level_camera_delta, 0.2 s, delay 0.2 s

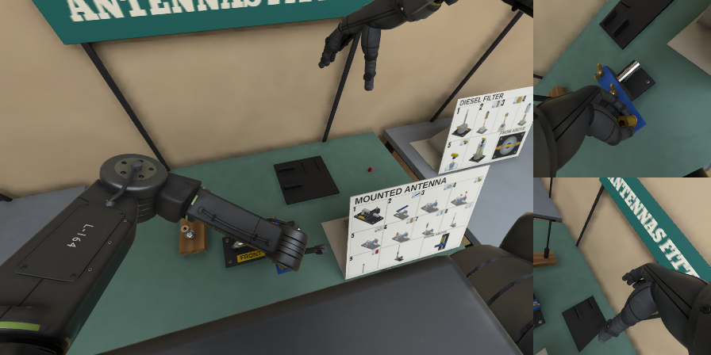R 139 191 361, -1 100 0, -63 0 78, 81, tips 13 -10 103, 18 89 104, 3 90 105, -11 90 102, -24 88 86. L 46 598 133, 11 91 -40, 26 -42 -87, 17, tips 14 -24 104, 20 -52 104, 4 -54 104, -8 -34 48, -18 -34 44. Base. Head -14 55. Camera 710, 0 82 57, 100 0 0

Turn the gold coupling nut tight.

R500500500t500500500 L501500500499620499485t501472488i499509496m500512495r499499499l500499499 B500500500
